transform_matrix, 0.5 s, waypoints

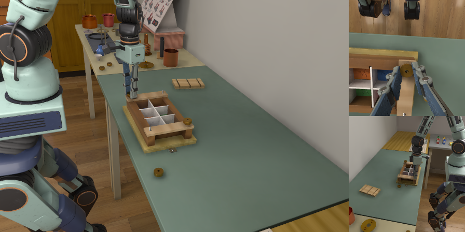R 339 116 91, 0 0 -100, -32 95 0, 24. Base. Camera 98 -815 564, 36 78 -51, 92 -38 6
matrix: -0.948 -0.319 0.001 0.339 -0.319 0.948 -0.001 0.116 0.000 -0.001 -1.000 0.091; gripper: 0.024
base: 0.000 0.000 0.000

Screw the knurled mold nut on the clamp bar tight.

matrix: -0.847 0.531 0.000 0.338 0.531 0.847 -0.001 0.117 -0.001 -0.001 -1.000 0.091; gripper: 0.000
